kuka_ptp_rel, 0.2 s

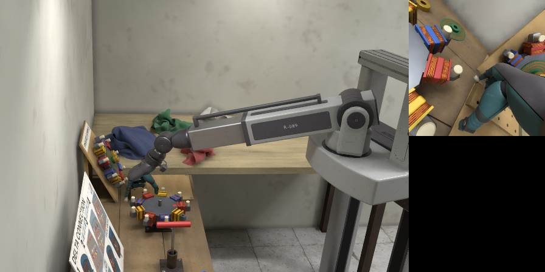R joints 34 72 173 5 -42 -22, 637 -382 29, -17 -7 -98, 94 -30 -14, 65, tips 15 -10 122, 16 104 119, 6 37 87, -9 32 79, -18 32 71. Torso joints 715. Base. Camera 1131 1182 986, -39 -83 -40, -91 40 7

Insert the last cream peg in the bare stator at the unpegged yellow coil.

PTP_REL {A1 0.12, A2 -0.06, A3 -0.1, A4 0.63, A5 0.22, A6 -0.52}
